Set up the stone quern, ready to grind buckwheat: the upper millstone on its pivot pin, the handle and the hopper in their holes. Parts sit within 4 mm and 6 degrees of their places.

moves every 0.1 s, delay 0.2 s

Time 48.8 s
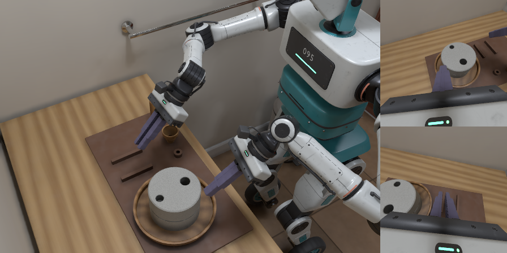C547 R466716430442573464447500585032e514686528 L523711388434573480471500596000e620684355

R462485535499505502535 L497490552501513499512
R462485535499504503500 L491496552501513499500
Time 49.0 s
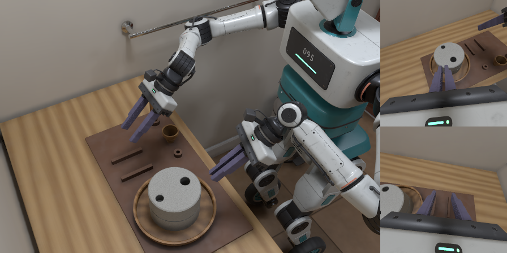C547 R458712438440572465449500586067e514684533 L525706399434574486479500598010e614683356

R462486535499504503535 L486501553501513500521
R461486535499504502500 L482505552501513501500
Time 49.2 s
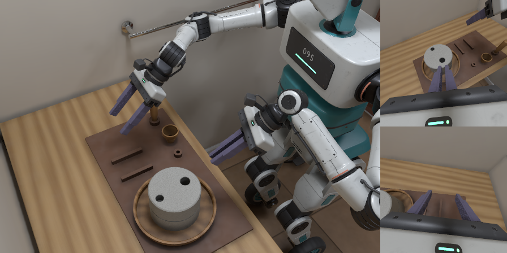C547 R452709443439571466452500588088e513684535 L524705408433574491487500599010e610683358

R462486535499504502512 L480508550501514501510e472505521
R464486533499504502500 L478511548500514501500e475505520
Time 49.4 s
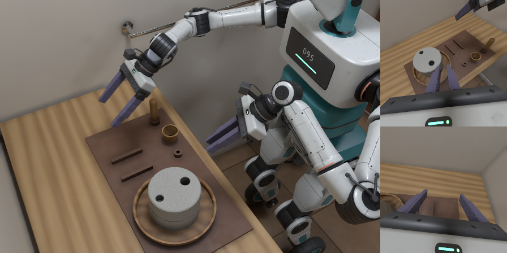C547 R443706451436570468454500589116e513682539 L521705419433574498496499600030e603683362

R466487531499503502500 L477512547500513502509e477507521
R473491525 L476514545501513503500e480509522
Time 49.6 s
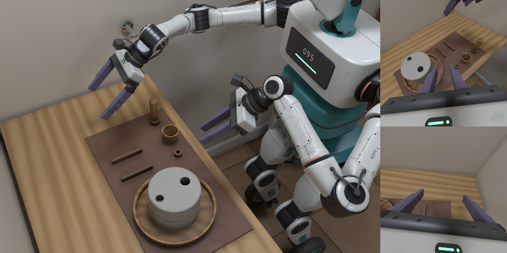C547 R432702461434568469458500591128e513680543 L515707433433574507509499600040e593685369

R481493518500501501500 L474516544501513503509
R491496509 L473517543501512503500
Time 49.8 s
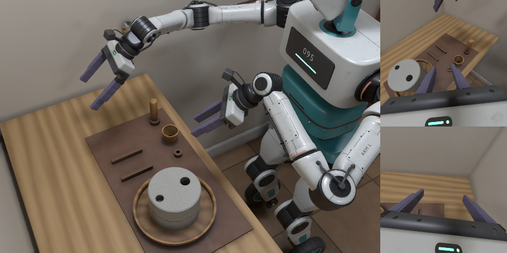C547 R427700465433568470459500591128e513679544 L511709441433573512517499599049e590686371

L473517542501511503506
L472518540501510503500
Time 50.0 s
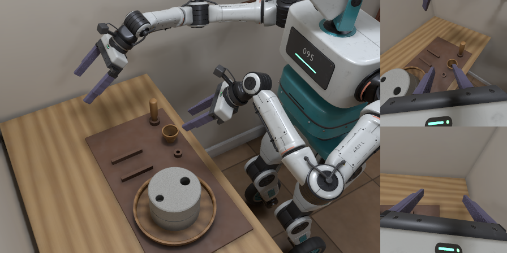C547 R421699470432567470460500592128e513677545 L503714453433572521529499596058e584689379

L472519539501509503500
L472520537501508503500
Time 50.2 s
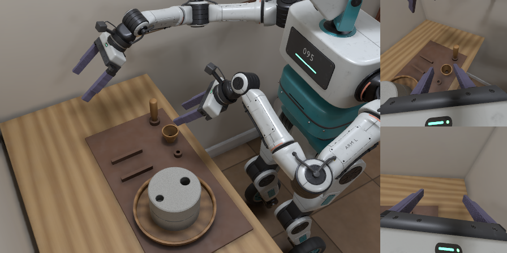C547 R421698470432567470460500592128e513678545 L497717462434570526536499593064e580691385

L474519534501507502500
L479515526501505502500
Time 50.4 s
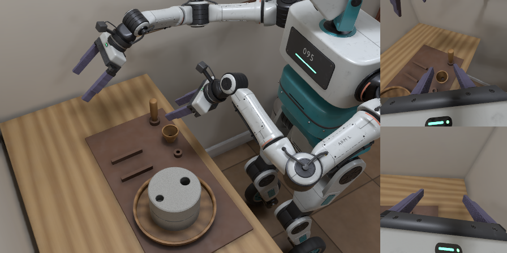C547 R421699470432567470460500592128e513678545 L491722471435569531542500591064e576693392

L485510518501503502500
L492505508
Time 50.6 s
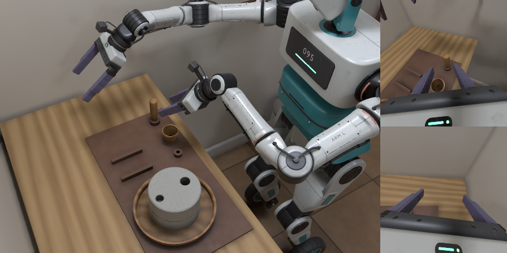C547 R421699470432567470460500592128e513678545 L487725477435569534546500589064e575693395

hold
L500500499
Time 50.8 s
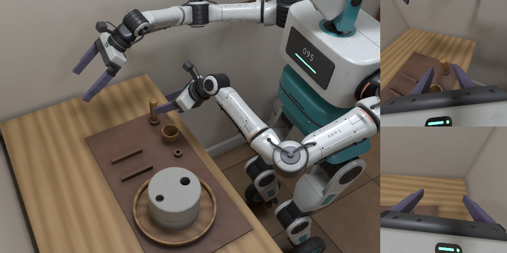C547 R421699470432567471460500592128e513678545 L483727481436568536548500587064e573694399

hold
hold
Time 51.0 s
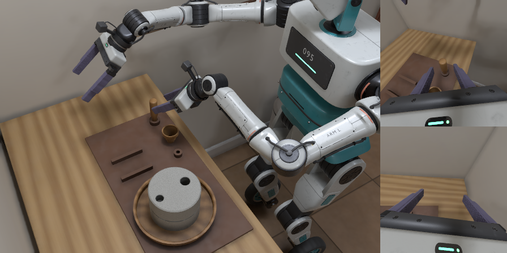C547 R421699470432567470460500592128e513678545 L482728482435567536549500587064e573694400

hold
hold
L499500499
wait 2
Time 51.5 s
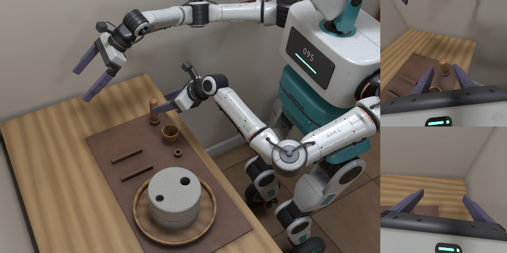C547 R421699470432567470460500592128e513678545 L482728481435567536548500587064e573695400

L500500500
hold
